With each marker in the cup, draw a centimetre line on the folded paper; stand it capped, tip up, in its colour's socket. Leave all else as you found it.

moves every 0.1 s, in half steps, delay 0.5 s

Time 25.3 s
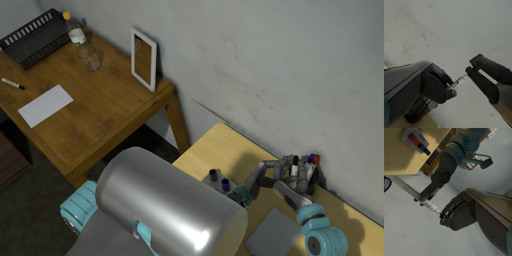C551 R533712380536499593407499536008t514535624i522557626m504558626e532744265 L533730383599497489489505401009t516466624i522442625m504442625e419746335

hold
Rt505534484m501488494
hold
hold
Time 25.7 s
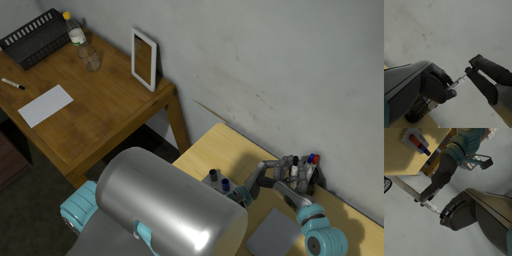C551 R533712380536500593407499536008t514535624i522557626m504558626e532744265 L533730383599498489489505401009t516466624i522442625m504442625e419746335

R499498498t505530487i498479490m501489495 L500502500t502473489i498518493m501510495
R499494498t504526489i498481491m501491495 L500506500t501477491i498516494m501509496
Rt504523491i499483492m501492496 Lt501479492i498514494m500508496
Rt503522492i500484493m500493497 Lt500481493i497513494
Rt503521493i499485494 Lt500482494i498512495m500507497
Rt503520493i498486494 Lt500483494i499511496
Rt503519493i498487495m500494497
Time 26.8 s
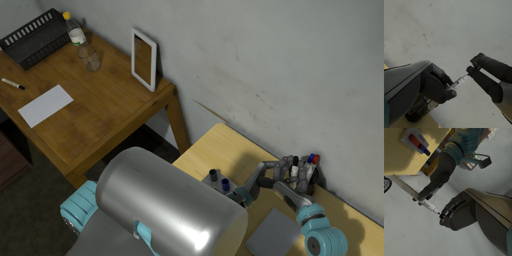C551 R533712380536500593407499536009t515533625i522557625m504558626e532744265 L533731383599498489490505401010t515467624i521442625m504442625e419746335

hold
hold
R500496500
hold
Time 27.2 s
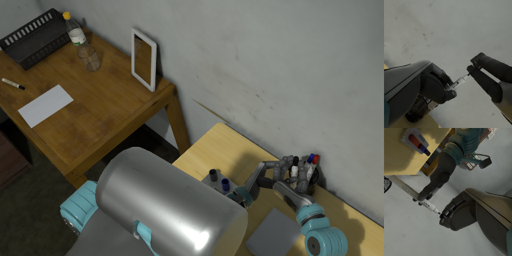C551 R533712380536500593407499536009t515534625i520557626m504557625e532744265 L533731383599498489489505401010t515467624i521442625m504442625e419746335

hold
hold
L499504498502502503500t500486496i500509497
L495510496509502505500t500487496m501505498
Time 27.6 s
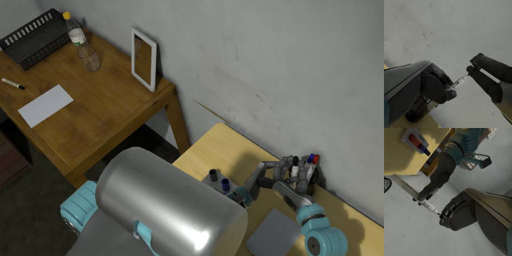C551 R533712380536500593407499536009t515533625i522557626m505558626e532744265 L533731383599498489489505401010t515467624i520442625m504442625e419746335

L487512490524502512500i500508497
L479514483539504521500t500487496
L477512480551506526500
L477514480555506528500e452496542
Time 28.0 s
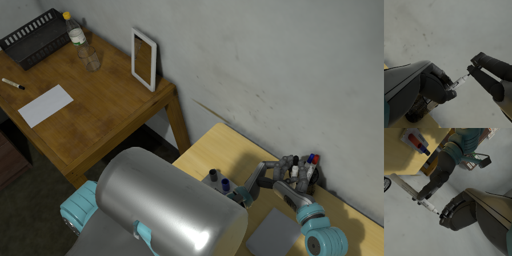C551 R533711380536500593407499536009t515533625i522557626m505558626e532744265 L533731383599498489489505401010t515467624i520442625m504442625e419746335

L479518483555506528500
L482520486555506528500t500488496
L483520491556506530500i499507497
L483520488556506530500
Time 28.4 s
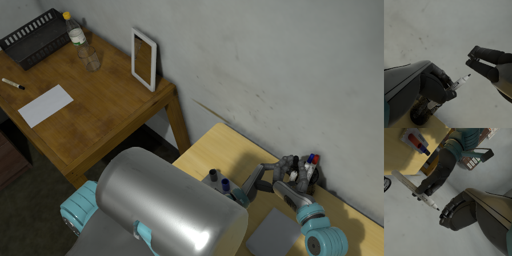C551 R533711380536500593407499536009t515533625i522557626m505558626e532744265 L531733381599508488486520403011t515468624i521442625m505442625e414746337

L483522488556506530500
L483522488555506528500e473480559
L483524488555508528500e477478561
L485524487555508528500
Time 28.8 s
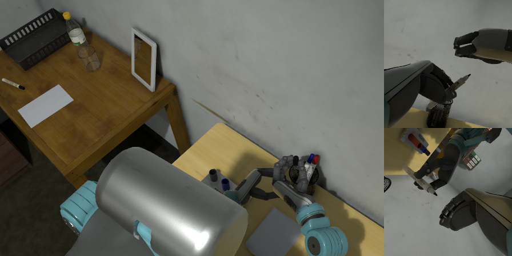C551 R533711380536500593407499536009t515533625i522557626m505558626e532744265 L526738377594532492475552418011t515468624i521442625m505442625e406745345

L489522489555510528500
L493520488555514526500
L496518488554518524500
L496518488556518523500
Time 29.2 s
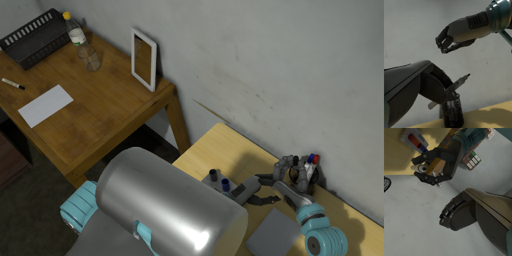C551 R533711380536500593407499536009t515533625i522557626m505558626e532744265 L522743375585552506459573445011t515468624i520442625m505442625e399742356

L497518490556520523500
L496520488556520523500e513468559
L497520490556520523500
L497520490554518524500
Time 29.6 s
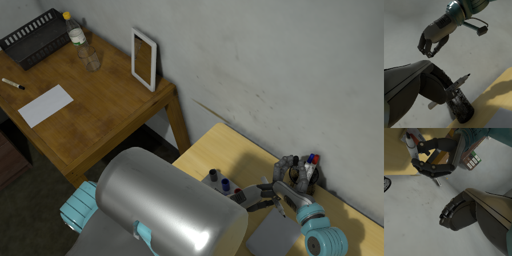C551 R533711380536500593407499536009t515533625i522557626m505558626e532744265 L519748374575562524441578480011t515468624i520442625m505442625e397738367

L496520488554518524500
L496518488556520523500
L494520489556520523500
Rt503518494 L495520491554520524500
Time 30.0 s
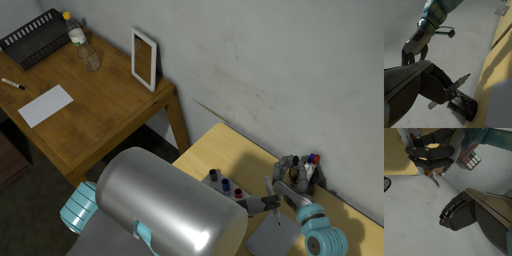C551 R533711380536500593407499536009t515533625i522557626m505558626e532744266 L518752372569561539429568519011t515468624i520442625m505442625e398732378

L495524491547516522500
L498524494538514516500
L498522497523508510500e517494509
L499516498e510498503
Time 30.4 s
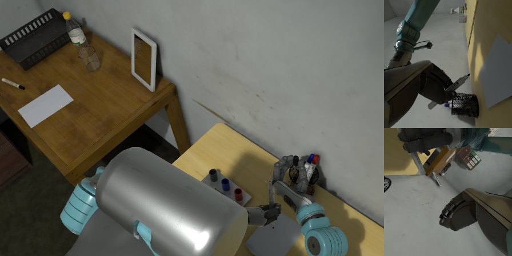C551 R533711380536500593407499536009t515533625i522557626m505558626e532744265 L518756370566553553425541552011t515468624i520442625m505442625e402727387

L499510498
L500504500
hold
hold
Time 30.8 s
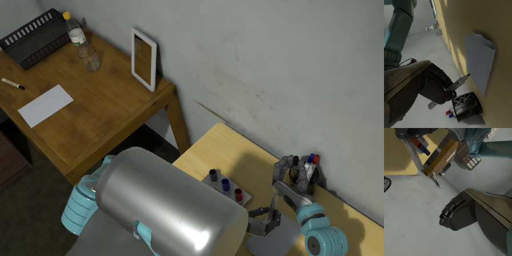C551 R533711380536500593407499536009t515533625i522557626m505558626e532744265 L517760369566543562428509569011t515468624i520442625m505442625e408723392

hold
L500510500
L500520500
L500520500
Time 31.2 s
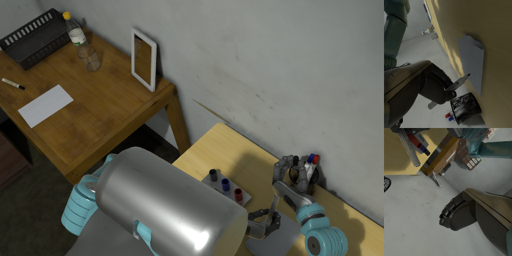C551 R533711380536500593407499536009t515533625i522557626m505558626e532744265 L516762369566542563429505570011t515468624i520442625m505442625e409723392

L500512500
L500506500
L501504502
L504502505
L505500506
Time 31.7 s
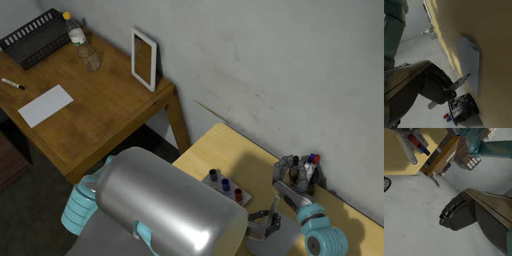C551 R533711380536500593407499536009t515533625i522557626m505558626e532744265 L516765369566542563429505570011t515468624i520442625m505442625e409724391

L506500505t502488497i500506498
L506500505
L505500506
L505500506
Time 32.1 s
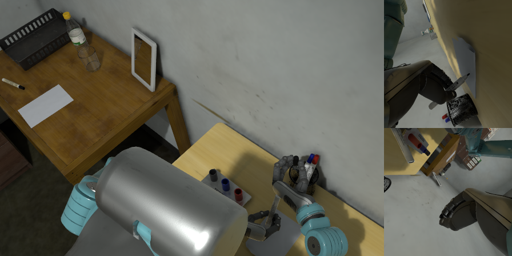C551 R533711380536500593407499536009t515533625i522557626m505558626e532744265 L517766369566542563429506570011t515468624i520442625m505442625e408724391

hold
L501496502
L500486500
L500478500
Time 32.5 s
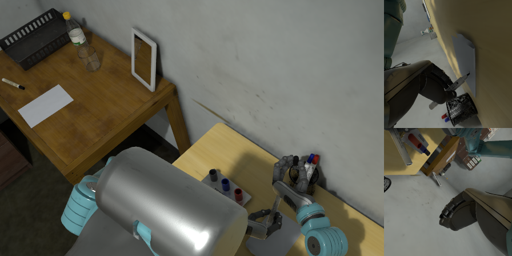C551 R533711380536500593407499536009t515533625i522557626m505558626e532744265 L518766370566542563429505570011t515468624i521442625m505442625e409724391

L500482500
hold
hold
hold
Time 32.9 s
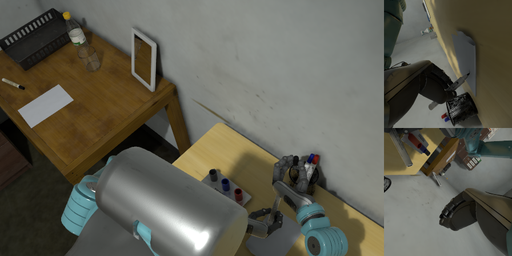C551 R533711380536500593407499536009t515533625i522557626m505558626e532744265 L518766371566542563429506570011t516468624i521442625m505442625e410724391

hold
L501490502496498498500
L501480502488496494500
L502476503470490488500
L503476508455484481500e477514483
L503474508447482478500
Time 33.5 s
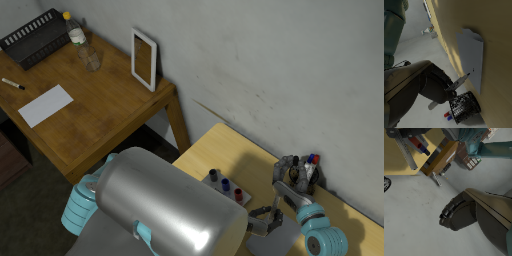C551 R533711380536500593407499536009t515533625i522557626m505558626e532744265 L518763371566542563429505570011t516468624i521442625m505442625e410723393

L503476508443482476500t500488496
L503478508442480477500
Ri498488495m500494497 L505478509442480477500
L505478509443480476500
